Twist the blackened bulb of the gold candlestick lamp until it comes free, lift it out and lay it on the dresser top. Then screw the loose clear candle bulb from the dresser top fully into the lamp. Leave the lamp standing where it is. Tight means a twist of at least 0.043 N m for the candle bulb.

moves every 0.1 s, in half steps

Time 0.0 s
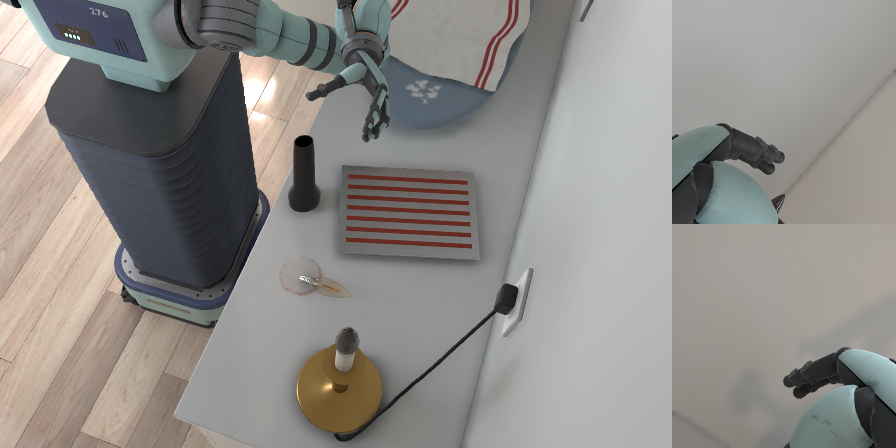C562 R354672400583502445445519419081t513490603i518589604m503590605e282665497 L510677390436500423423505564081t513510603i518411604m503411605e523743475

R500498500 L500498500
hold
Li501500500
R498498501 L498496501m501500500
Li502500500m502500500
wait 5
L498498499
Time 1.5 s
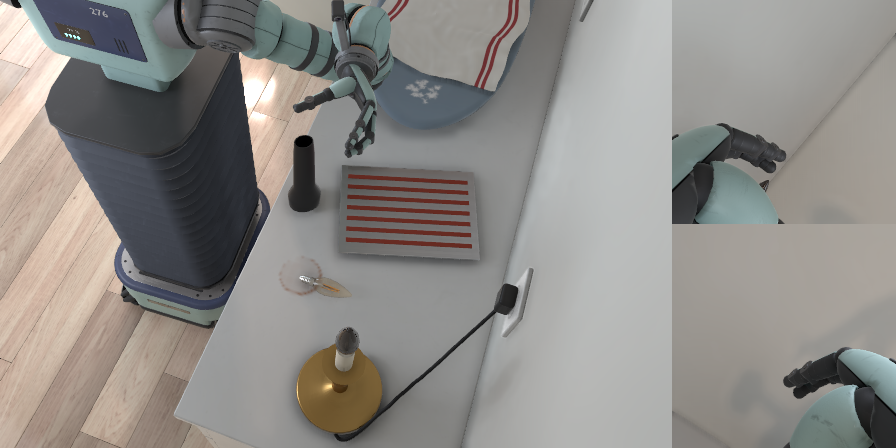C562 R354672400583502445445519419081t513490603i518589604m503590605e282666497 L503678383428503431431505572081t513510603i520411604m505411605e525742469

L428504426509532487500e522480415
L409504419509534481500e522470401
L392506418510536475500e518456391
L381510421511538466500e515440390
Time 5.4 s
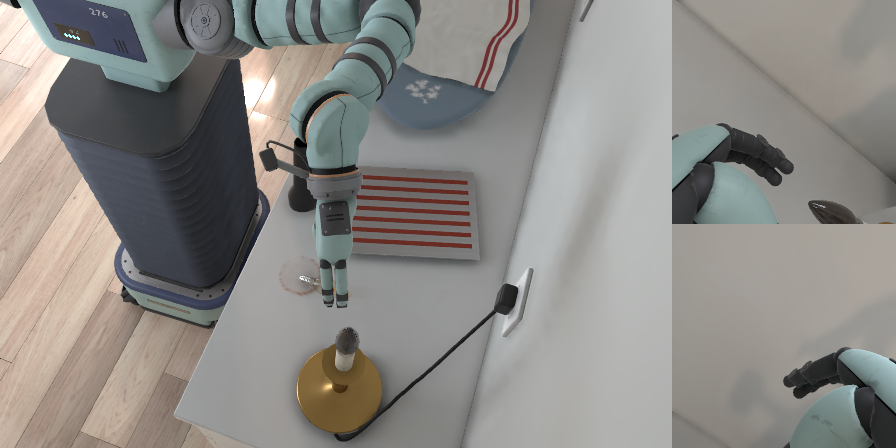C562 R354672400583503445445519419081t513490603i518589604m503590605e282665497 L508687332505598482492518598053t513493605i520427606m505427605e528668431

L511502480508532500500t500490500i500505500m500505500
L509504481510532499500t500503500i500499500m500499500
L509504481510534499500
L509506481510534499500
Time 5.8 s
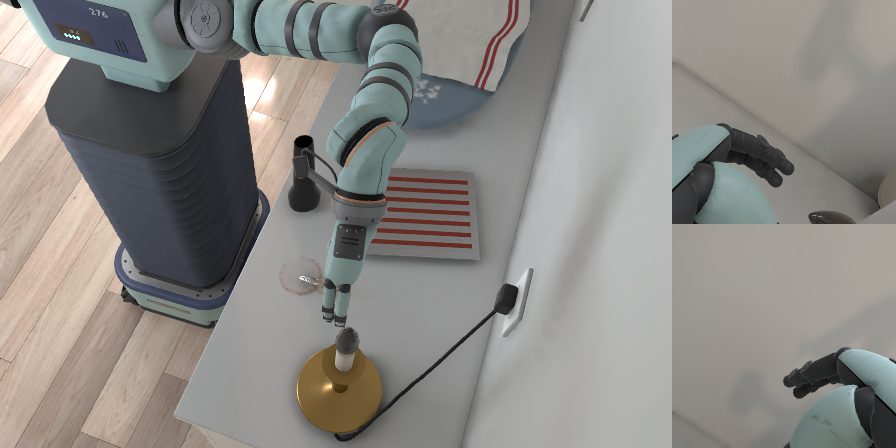C562 R354672400583503445445519419081t513490603i518589604m503590605e282665497 L510689327501599489517511598053t513493605i520427606m505427605e527673423

L510506483510532497500
L508508483510532497500
L508512485508534500500
L506516486508534500500
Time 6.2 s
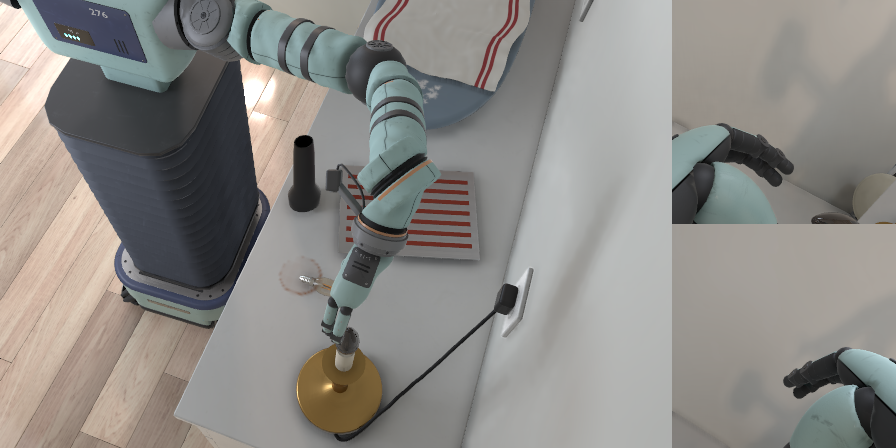C562 R354672400583503445445519419081t513490603i518589604m503590605e282665497 L513692323499600496542504590055t513495605i520427606m505427605e524680412

L505522488508532498500
L504528491505532496500
L503538495501534498500
L500544500500534500500
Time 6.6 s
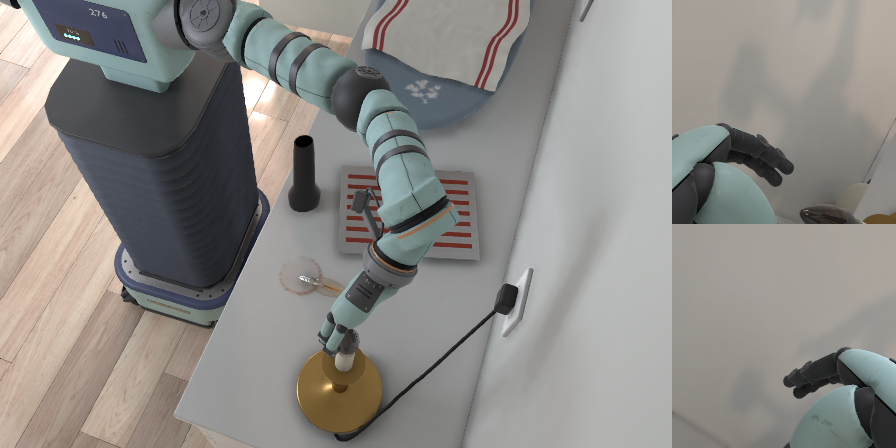C562 R354672399583503445445519419081t513490603i518589604m503590605e282665497 L513700321500600500565500576055t513495605i520427606m505427605e518684403

L499544502500528500500
L499538504500524500500
L499534504500522500500
L497530503500520500500
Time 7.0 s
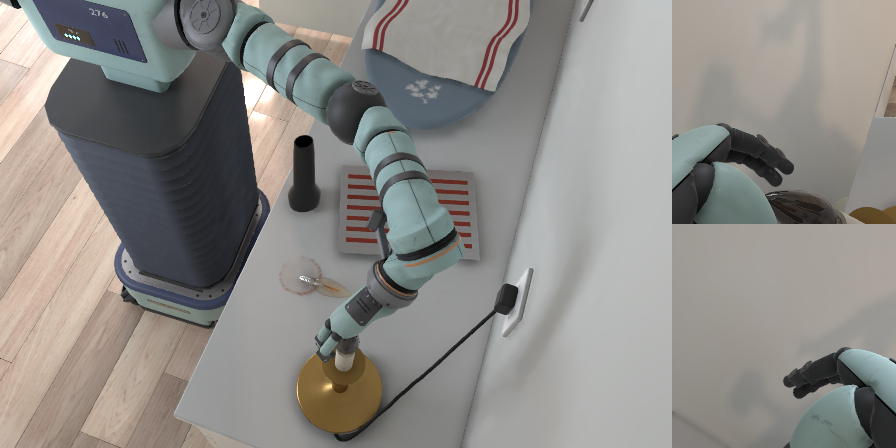C562 R354672400583503445445519419081t513490603i518589604m503590605e282665497 L513710321499600500578501563055t513495605i520427606m505427605e517689400

L499520502499514498500
L499510502499508498500
L499502504
hold
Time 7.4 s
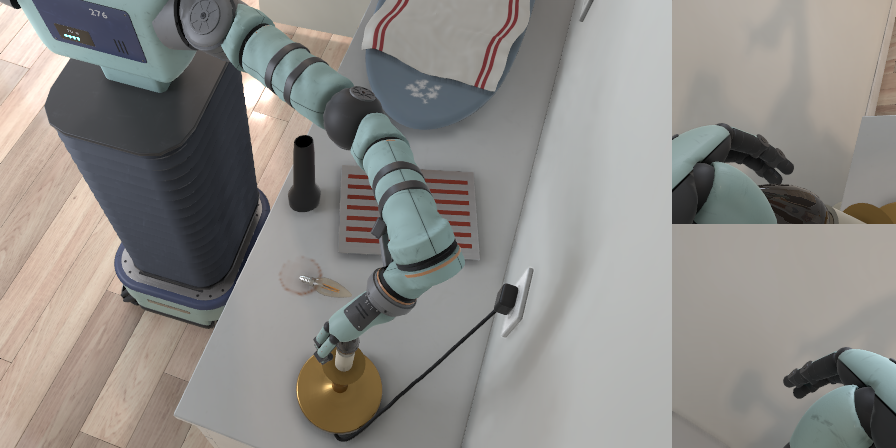C562 R354672399583503445445519419081t513490603i518589604m503590605e282665497 L513712321500600500581500558055t513495605i520427606m505427605e516690399

L499496504500500500500
L499496502
hold
Lt500498500i500502500m500503500
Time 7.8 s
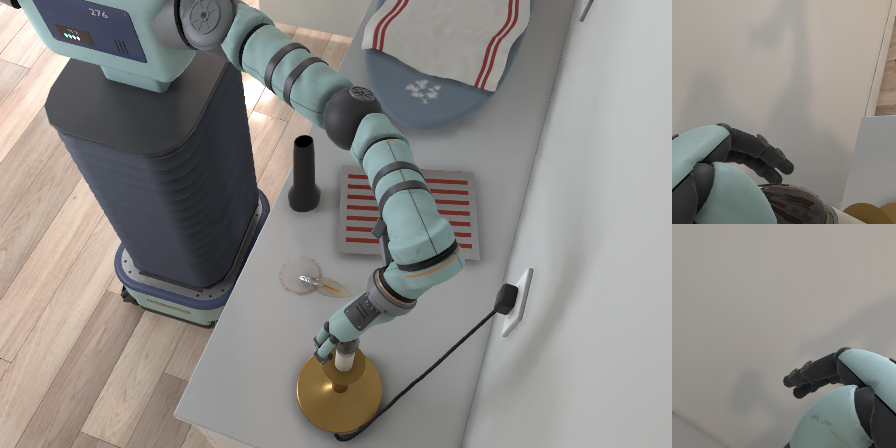C562 R354672400583503445445519419081t513490603i518589604m503590605e282665497 L513712321500600500581500558055t513495605i520427606m505427605e516690399

L500500500t500496500i500504500m500505500
L502502499m500505500
Lt500496500i500504500m500505500
L501496502t500496500i500504500m500505500
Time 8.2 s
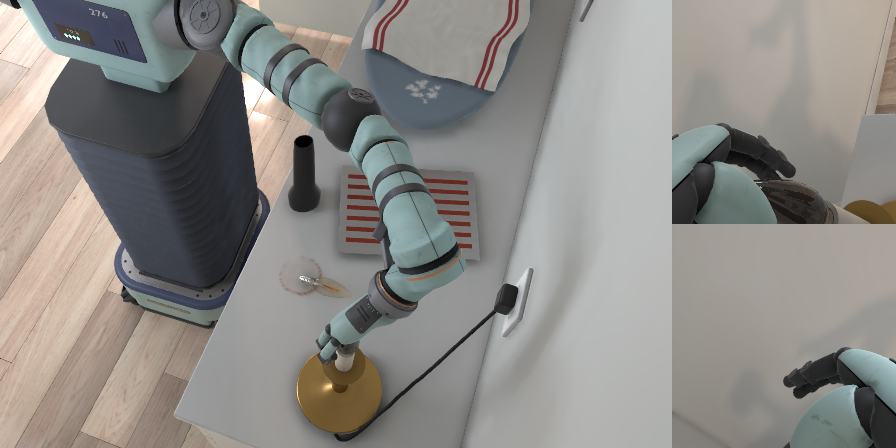C562 R354672400583503445445519419081t513490603i518589604m503590605e282665497 L514713321500600500581500558046t513490605i520431606m505433605e515691398

Lt500496500i500505500m500505500
Lt500496500i500505500m500505500
Lt500496500i500505500m500505500
Lt500496500i500506500m500505500
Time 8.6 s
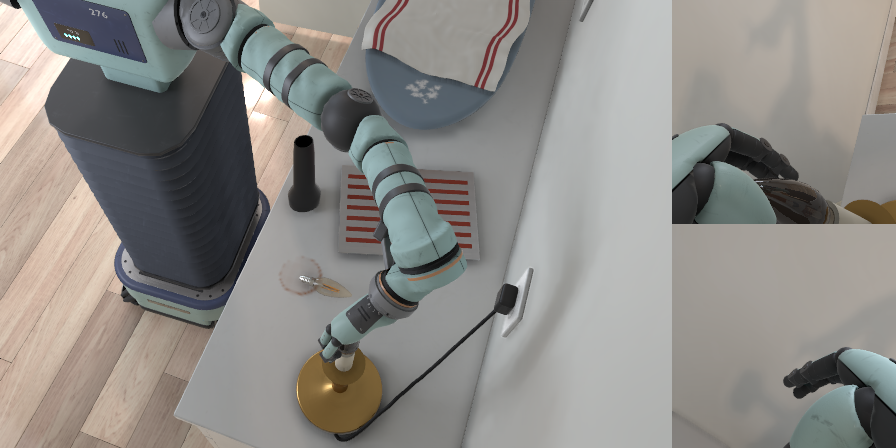C562 R354672400583503445445519419081t513490603i518589604m503590605e282665497 L514713320500600500581500558035t513486605i520437606m505439605e515690398

Lt500496500i500506500m500505500
Lt500495500i500506500m500505500
Lt500495500m500501500
Lt500495500i500501500
Lt500492498i500505498m500505498
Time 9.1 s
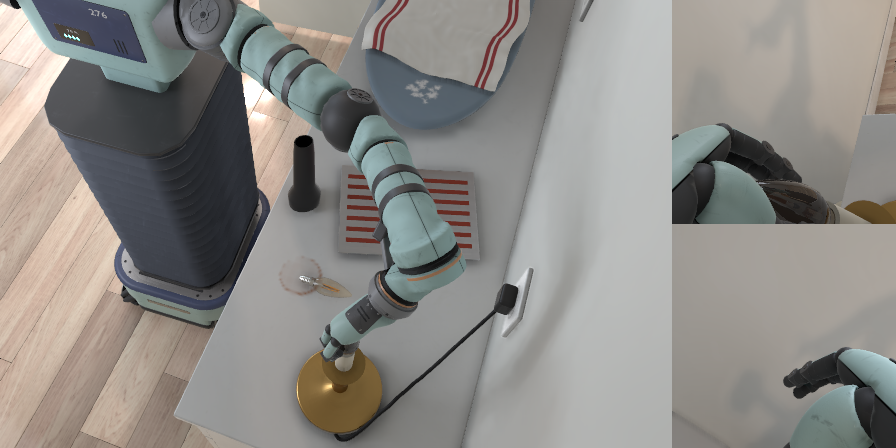C562 R354672400583502445445519419081t513490603i518589604m503590605e282665497 L514713320500600500581500558028t513482605i520442606m505441606e515690398

L499498504t501485496i499509497m500509497
L499500502t502479493i498513496m500513495
L499502502
L499504502t502479494i498512497
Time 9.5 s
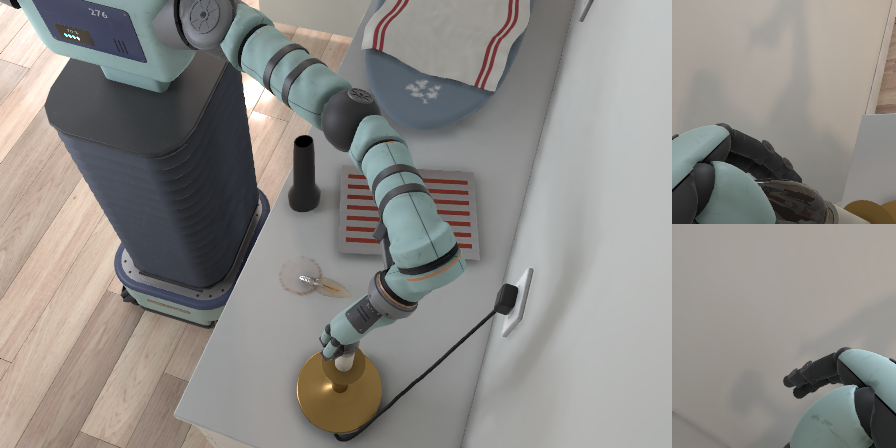C562 R354672400583502445445519419081t513490603i518589604m503590605e282665497 L514713321500600500581500558025t513480604i520444605m506443605e515691398

L501506502502498499500
L501506502502484499500
L501506502500468500500
L503506503500456500500
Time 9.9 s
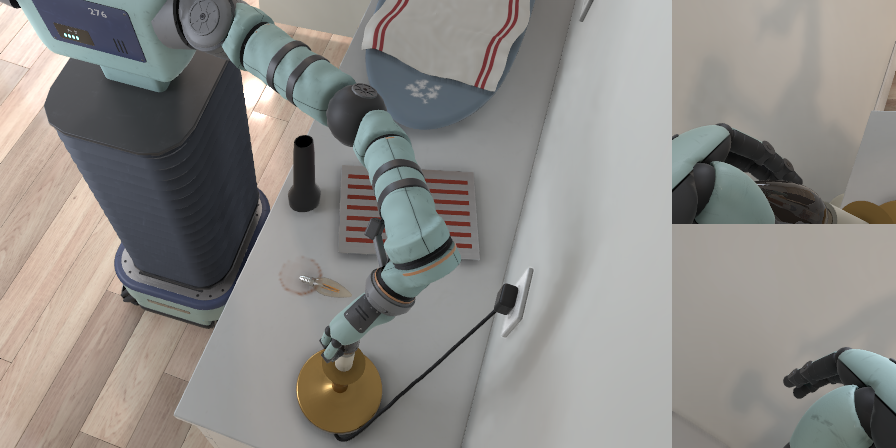C562 R354672400583502445445519419081t513490603i518589604m503590605e282665497 L513714321500600500574500568024t511481604i520445605m506443605e518691402

L503504503500444500500
L502504501500422500500t506478493i498510497m499512496
L502504501500404500500
L501504504500398500500
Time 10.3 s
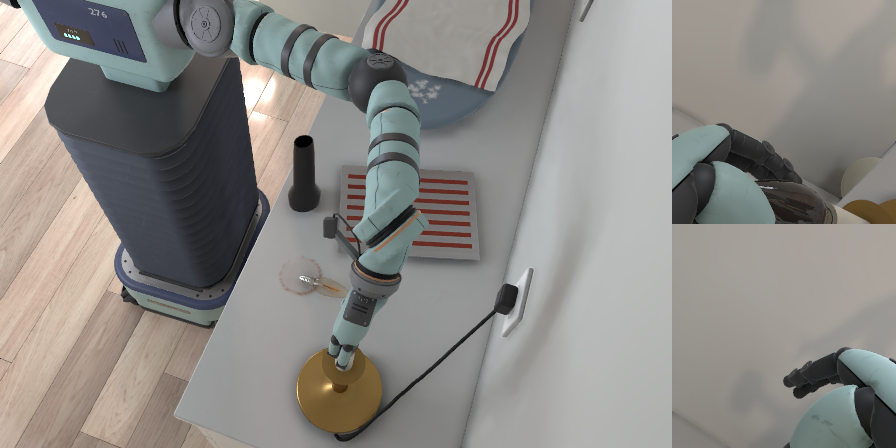C562 R354672400583502445445519419081t513490603i518589604m503590605e282665497 L514713320501600500525500597024t513480604i520444605m506443605e526686413

L499504504501396502500
L499504502500396500500
L499504502500394500500t503480494i499512497
L497504503500394500500
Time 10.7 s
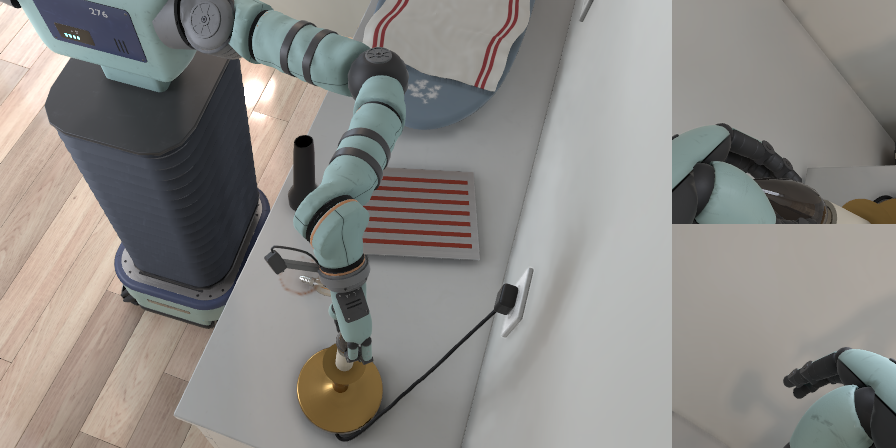C562 R354672400583502445445519419081t513490603i518589604m503590605e282665497 L514713321499600500449499586024t514479604i520443605m505443605e524684411

L497504503500394500500
L497502503501394498500
L497502503501398498500
Re500500500 L496502501499416498500e442486446
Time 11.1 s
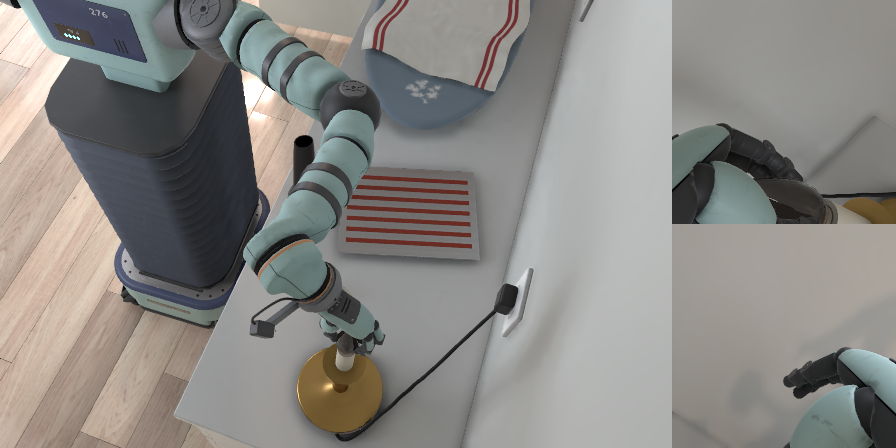C562 R354672400583503444445519419081t513490603i518589604m503590605e282665497 L514713321499600500403499523024t515480604i521443605m505443605e512686396

L496502501499438498500
L497500503499466498500e469482477
hold
L496502501500498500500
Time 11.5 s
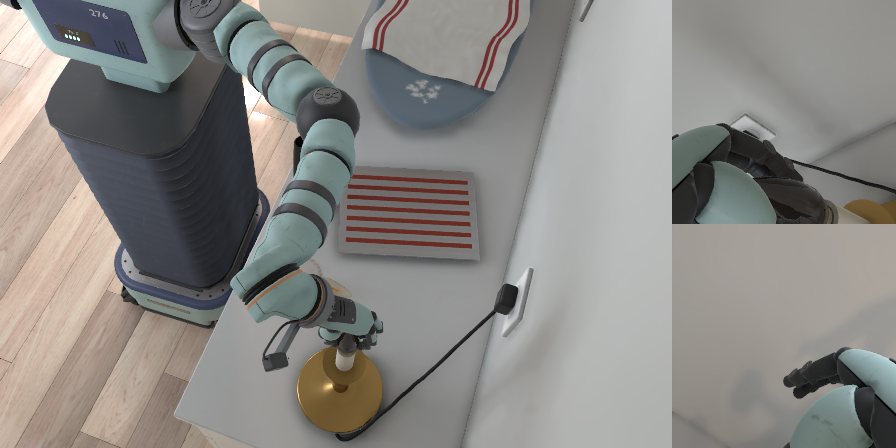C562 R354672400583503445445519419081t513490603i518589604m503590605e282666497 L514713321500600500400500494024t515479604i521443605m505443605e506682392

hold
L496500501t500485496i498509497m500509497
L496498501t500495499i499503499m500503499
L496494501t500501500i500499500m500499500
Lt500501500i500499500m500499500
